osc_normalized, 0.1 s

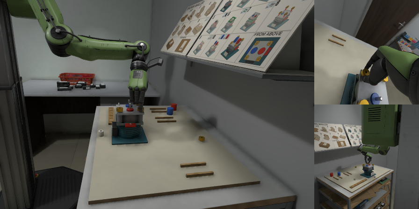R 415 -550 965, 4 -2 -100, -45 -89 0, 8, tips 11 30 124, 16 62 125, 6 45 63, -11 43 56. Base. Camera 172 -1184 1193, 42 86 -30, 91 -42 7

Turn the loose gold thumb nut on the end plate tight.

[0.000, 0.000, 0.000, -0.005, -0.003, -0.005, 1.00, 0.000, 0.000, 0.000, 0.000, 0.000, 0.000, 0.000, 0.000, 0.000, 0.000, 0.000, 0.000, 0.000, 0.000, 0.000]
